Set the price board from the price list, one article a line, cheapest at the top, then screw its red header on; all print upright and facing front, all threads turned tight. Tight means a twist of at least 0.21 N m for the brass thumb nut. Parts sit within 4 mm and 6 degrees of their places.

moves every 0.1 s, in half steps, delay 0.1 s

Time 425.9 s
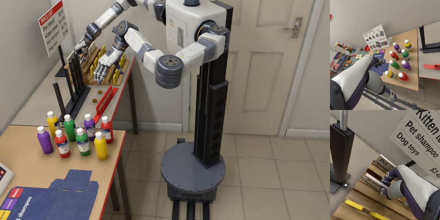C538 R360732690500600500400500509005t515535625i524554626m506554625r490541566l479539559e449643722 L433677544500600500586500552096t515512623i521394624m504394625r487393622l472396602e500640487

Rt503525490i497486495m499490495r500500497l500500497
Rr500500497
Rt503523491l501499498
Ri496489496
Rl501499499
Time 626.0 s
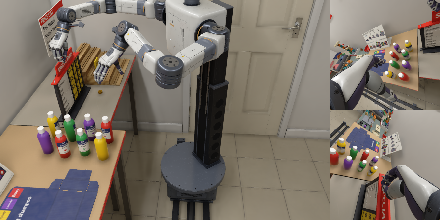C538 R366681592500600500460500409000t517547619i523556623m505551621r491540560l479538554e418642686 L433677544500600500586500552096t515512623i521394624m504394625r487393622l472396602e500640487

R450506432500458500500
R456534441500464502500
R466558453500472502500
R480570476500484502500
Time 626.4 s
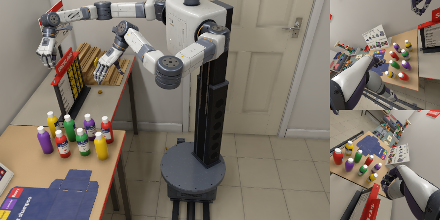C538 R357684579500600500485500401000t517547619i523556623m505551621r491540560l479538554e411645665 L433677544500600500586500552096t515512623i521394624m504394625r487393622l472396602e500641487

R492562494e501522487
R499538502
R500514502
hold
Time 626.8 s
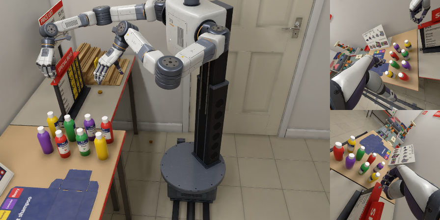C538 R355694577500600500490500400000t517547619i523556623m505551621r491540560l479538554e411649659 L433677544500600500586500552096t515512623i521394624m504394625r487393622l472396602e500641487

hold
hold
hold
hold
